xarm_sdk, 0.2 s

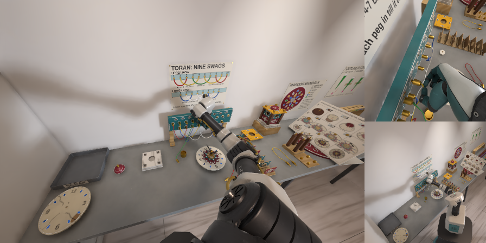R 452 -642 203, 57 16 -80, -50 -71 -50, 0, tips 17 34 107, 19 51 108, 6 43 74, -10 40 66, -21 39 60. Base. Head -45 35. Camera 56 -69 717, 58 -58 -58, -71 -71 0
arm.set_servo_cartesian([452.5, -641.6, 202.8, -148.2, -19.1, -46.8])
arm.set_gripper_position(0)
arm.move_thumb(17.1, 33.8, 106.6)
arm.move_index(19.4, 50.7, 108.1)
arm.move_middle(6.5, 43.2, 74.2)
arm.move_ring(-9.7, 40.1, 65.8)
arm.move_little(-21.1, 38.8, 59.9)
base.move(0.0, 0.0, 0.0)
head.move(-44.9, 35.0)

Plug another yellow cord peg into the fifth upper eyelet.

arm.set_servo_cartesian([453.3, -641.5, 202.9, -148.3, -19.1, -46.8])
arm.move_thumb(17.1, 37.8, 104.6)
arm.move_index(19.4, 48.7, 106.1)
arm.move_middle(6.4, 43.3, 74.4)
arm.move_ring(-9.7, 40.1, 65.9)
arm.move_little(-21.1, 38.8, 58.9)
